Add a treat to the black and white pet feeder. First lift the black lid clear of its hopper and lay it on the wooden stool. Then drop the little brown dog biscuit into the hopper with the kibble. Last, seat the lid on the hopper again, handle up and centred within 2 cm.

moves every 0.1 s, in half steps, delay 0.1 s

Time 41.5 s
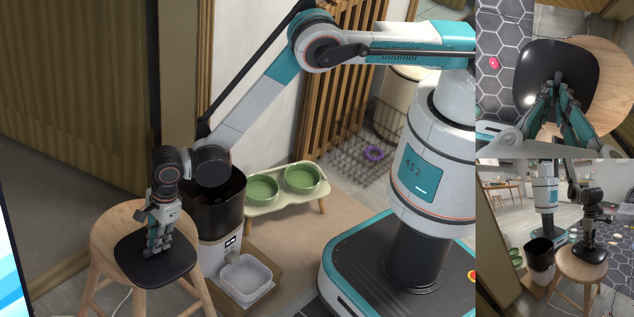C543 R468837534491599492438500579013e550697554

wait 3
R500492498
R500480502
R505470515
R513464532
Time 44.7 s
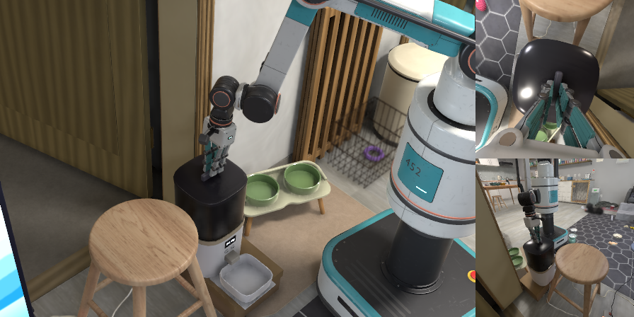C543 R501841610492599491429500570013e553687602

hold
hold
R500502498500500500532
hold
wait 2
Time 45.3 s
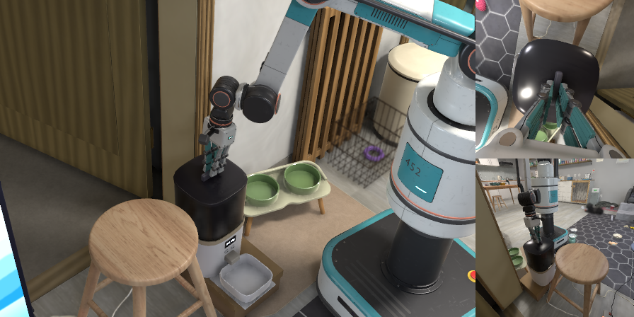C543 R501841610492599491429500570019e553687601

hold
hold
R500498500
R498488500
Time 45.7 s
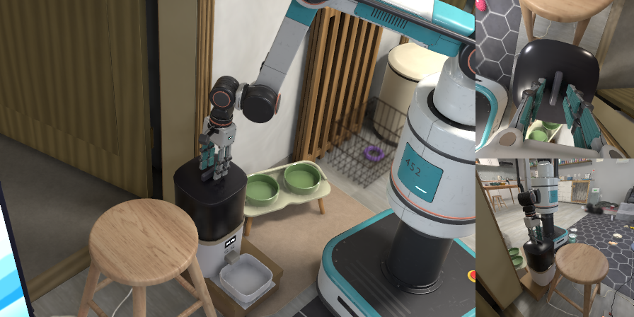C543 R501841610492599491429500570045e553687602

R498470500502500500525
R500448498
R500430498500500500540
R500416498500500500540
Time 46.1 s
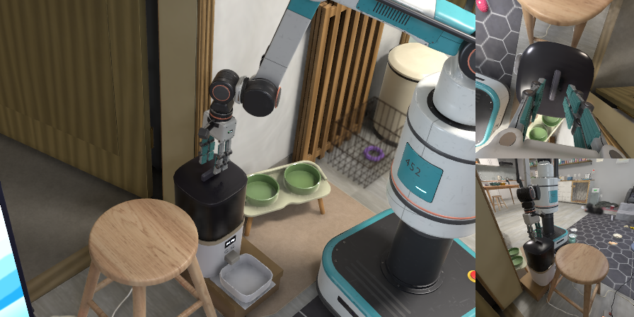C543 R501833610492599492429500570051e554680601

R500412498500502500540
R500418498500500500528
R500432498
R500452498
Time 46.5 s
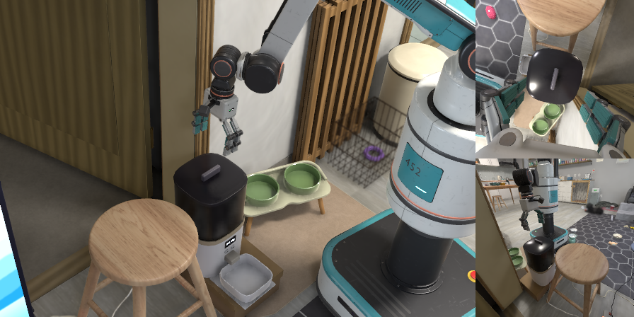C543 R501814610492599491429500570120e560663599

R498474498
R498490498
hold
hold
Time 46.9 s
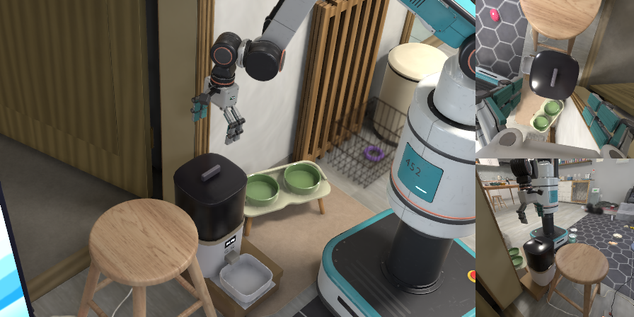C543 R501806610492599491429500570120e564656598

hold
hold
hold
hold
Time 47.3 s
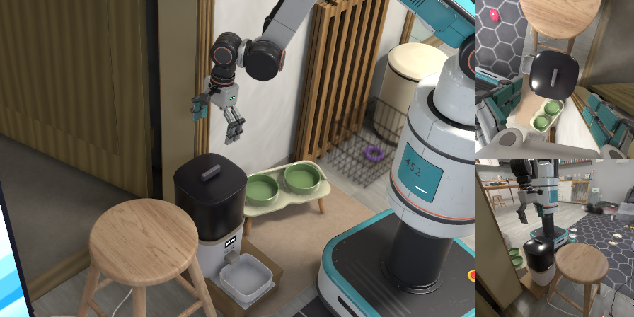C543 R501806610492599491429500570120e564656598

hold
hold
hold
hold
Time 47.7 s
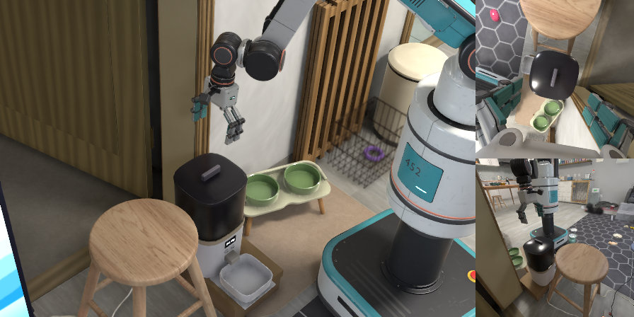C543 R501806610492599491429500570120e564656598

done
